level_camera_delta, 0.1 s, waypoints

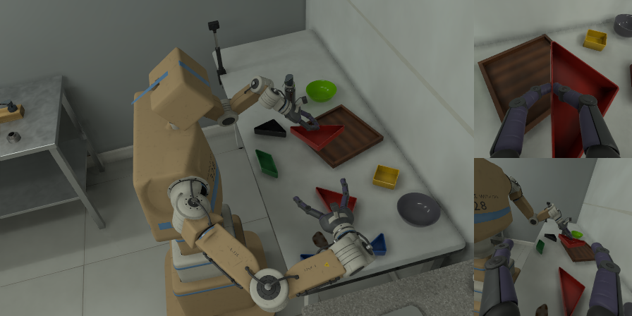R 136 985 758, -26 7 96, 95 -13 27, 126, tips 0 -74 146, 0 74 147. L 189 1173 1233, 76 64 -10, -7 -6 -100, 0, tips 0 5 145, 0 -8 145. Base. Camera 1290, -8 73 68, 99 11 0

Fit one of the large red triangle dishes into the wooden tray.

R500500500 L519513579499462500500t500476485i500535476 B500500500
